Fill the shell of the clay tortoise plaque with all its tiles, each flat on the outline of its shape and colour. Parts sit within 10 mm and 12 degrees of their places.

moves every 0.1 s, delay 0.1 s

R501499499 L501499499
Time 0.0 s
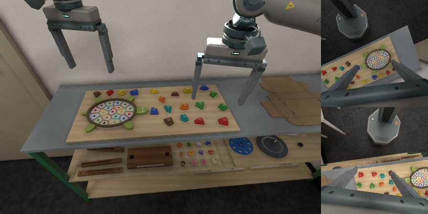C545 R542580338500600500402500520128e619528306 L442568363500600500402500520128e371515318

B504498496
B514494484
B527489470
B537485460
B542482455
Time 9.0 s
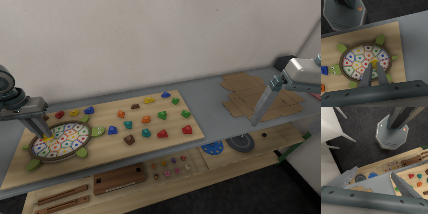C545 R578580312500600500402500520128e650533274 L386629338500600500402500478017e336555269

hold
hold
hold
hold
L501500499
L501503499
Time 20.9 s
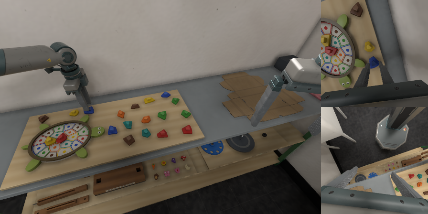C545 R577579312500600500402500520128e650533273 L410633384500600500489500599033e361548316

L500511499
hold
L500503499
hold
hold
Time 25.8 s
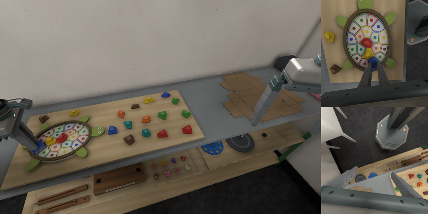C545 R578580312500600500402500520128e650533274 L378631330500600500537500407018e334558256

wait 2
L501500500
L501502500
L501504499
L501506499
L501506499
L500506499
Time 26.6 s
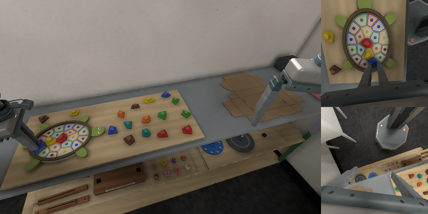C545 R578580312500600500402500520128e650533274 L378633330500600500537500407018e335558257

L500504499
L500502499
L500500499500500501510
L501499499500500501507
L501499499
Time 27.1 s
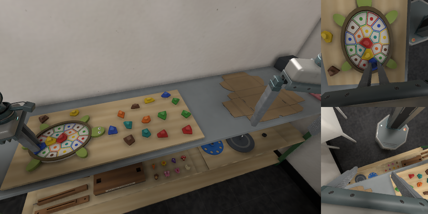C545 R578580312500600500402500520128e650533274 L378635330500600500537500407028e335557257

hold
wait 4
L500499498
hold
hold
L500499499
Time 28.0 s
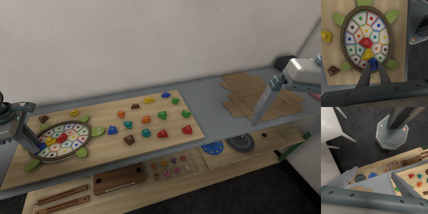C545 R578580312500600500402500520128e650533274 L378635330500600500536500407025e335557257

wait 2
L501487499
L500477500
L497475508
L492482519500498500508
L484489537500496500500
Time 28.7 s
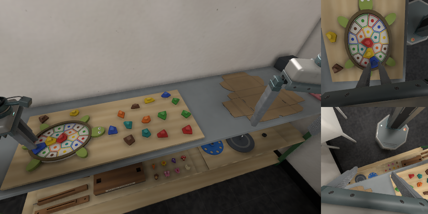C545 R578579312500600500402500520128e650533274 L377628332500600500537500407025e335557259

L476493554500494500500
L472495564500493500500
L471496568501492500500
L473500563501493500500
L476504555501493501500
